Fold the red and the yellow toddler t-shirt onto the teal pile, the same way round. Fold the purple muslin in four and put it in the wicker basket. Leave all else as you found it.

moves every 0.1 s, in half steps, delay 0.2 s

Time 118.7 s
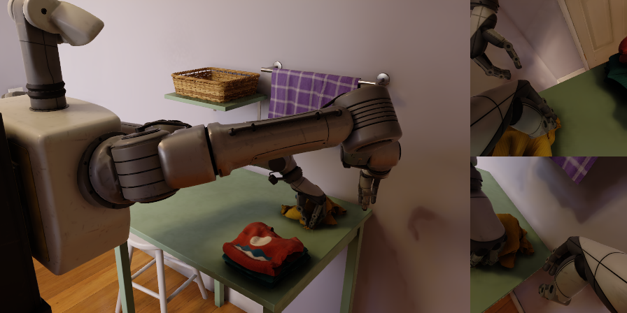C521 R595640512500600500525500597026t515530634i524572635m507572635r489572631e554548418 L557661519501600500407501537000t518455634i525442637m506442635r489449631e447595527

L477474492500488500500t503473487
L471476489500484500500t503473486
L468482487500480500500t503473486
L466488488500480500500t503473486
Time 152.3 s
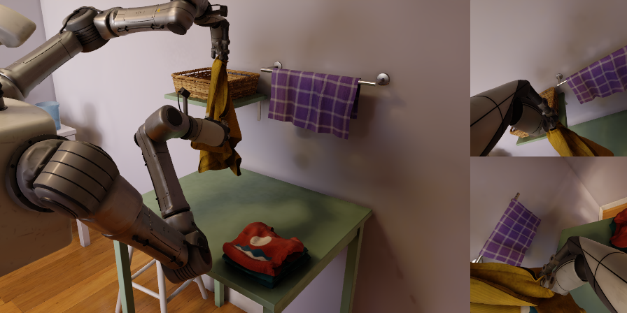C521 R487586535514516598591537481000t517543635i527554636m502552636r489549630e468642447 L488537549510596524462526411000t518453634i527446636m507441636r489449632e392518544

R499486488486488485500t504531486e535484492 L476498503500514500500t503473487
R499484488486488485500t504531486e538480494 L476498503500514500500t503473487
R499484488486488485500t504531486e547474491 L476498503500514502500t503473487
R499484488486488483500t504531486e547474491 L476498503500514502500t503473487
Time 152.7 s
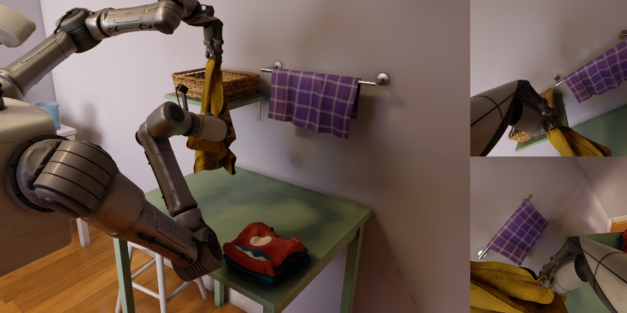C521 R487584533509525596596525485000t517543635i527554636m502552636r489549630e475639446 L483537550512596524453526416000t518453634i527446636m507441636r489449632e385519549

R500482486486490483500t504531486e540476494 L476498503500514502500t503473487
R498484486486490485500t504531486e532478496 L476500501500516502500t503473487
R497482488486488485500t504531486 L474500501500516500500t503473487
R497484490486488483500t504531486 L474498501500514500500t503473487
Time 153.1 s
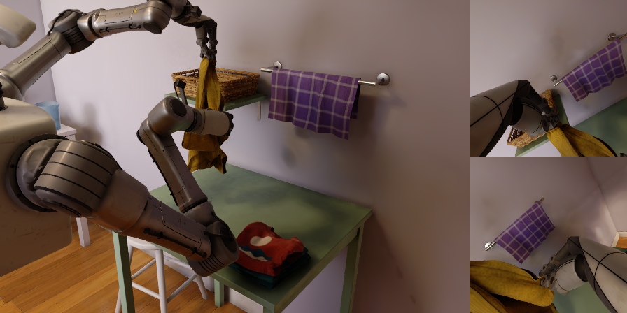C521 R487581531505534594599512491000t517543635i527554636m502552636r489549630e484634444 L478537551513596523444526421000t518453634i527446636m507441636r489449632e378520553

R499482490486488483500t504530486 L476498501500514502500t503473487
R497482490486490485500t504530486 L478500500500514502500t503473487
R497484488486490485500t504530486 L476500501500514502500t503473487
R497484488486488483500t504530486 L476498501500514500500t503473487
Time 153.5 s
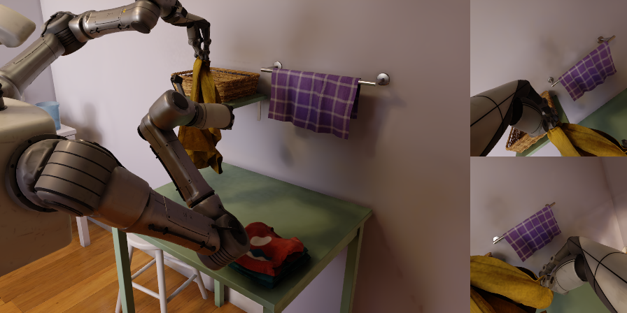C521 R487579529501544590600500499000t517543635i527554636m502552636r489549630e490629444 L473538552515596522435526428000t518453634i527446636m507441636r489449632e371522556

R495482490486488483500t504530486 L476498501500514500500t503473487
R495482490486490485500t504530486 L476500501500516502500t503473487
R495482490486490485500t504530486e528468499 L476500501500516502500t503473487e467506510
R495482490486488483500t504530486 L478500498500514502500t503473487
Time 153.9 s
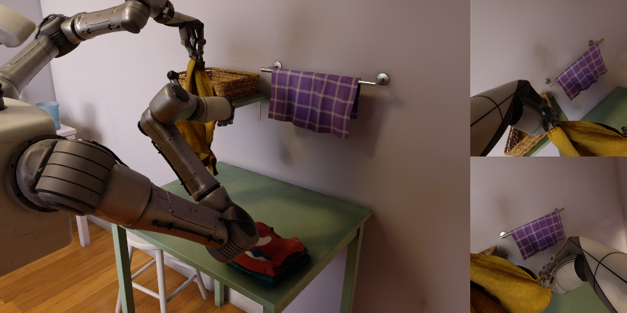C521 R486576527500553585599489507000t517544635i527554636m502552636r489549630e495624444 L469538552517596521428526436000t518453634i527446636m507441636r489449632e364524559

R495482490486488485500t504530486 L478500498500514502500t503473487
R495482490487486487500t504530486e528464495 L476500499500514502500t503473487
R493480493487484487500t504530486e531462491 L476500499500516502500t503473487
R493480493489482489500t504530486e527470489 L476500499502516502500t503473487
